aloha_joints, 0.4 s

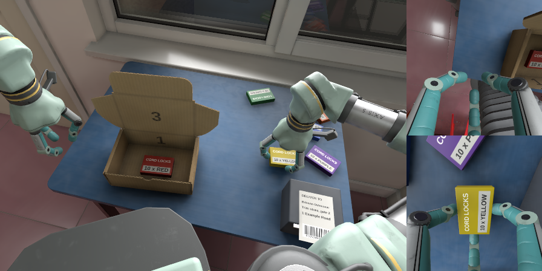R joints 87 87 -95 121 -125 100 56, 340 -449 31, 0 0 -100, -61 79 0, 57, tips 0 -37 146, 33 20 146, -30 17 146. L joints 113 24 -111 103 -98 90 -31, 472 88 136, 0 1 -100, 23 -97 -1, 29, tips 0 23 147, 19 -11 147, -20 -11 146. Torso joints 202. Base. Camera 65 -124 620, 55 -19 -81, -29 -96 2
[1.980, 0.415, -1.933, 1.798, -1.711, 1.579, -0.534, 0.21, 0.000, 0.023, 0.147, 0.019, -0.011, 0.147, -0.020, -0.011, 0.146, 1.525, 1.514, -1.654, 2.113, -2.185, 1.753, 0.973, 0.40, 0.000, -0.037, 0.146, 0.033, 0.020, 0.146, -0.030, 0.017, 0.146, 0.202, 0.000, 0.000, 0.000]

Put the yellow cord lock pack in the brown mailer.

[1.981, 0.415, -1.935, 1.796, -1.709, 1.578, -0.536, 0.20, 0.000, 0.022, 0.147, 0.019, -0.011, 0.147, -0.020, -0.011, 0.146, 1.720, 1.355, -1.638, 2.301, -2.141, 1.958, 1.215, 0.30, 0.000, -0.027, 0.144, 0.021, 0.010, 0.142, -0.020, 0.012, 0.143, 0.201, 0.000, 0.000, 0.000]
